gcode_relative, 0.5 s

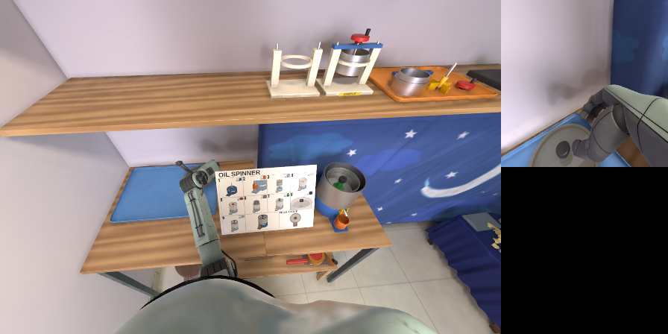R 781 -162 903, 65 9 -75, 19 -98 4, 46, tips 19 24 148, 31 89 150, 8 89 150, -13 49 79. Base. Head -30 47. Camera 98 -40 1628, 59 -34 -73, -50 -86 0

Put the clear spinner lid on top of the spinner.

G91 G1 X9.2 Y14.3 Z-17.2 A2.6 B-2.7 C3.6 S45.8
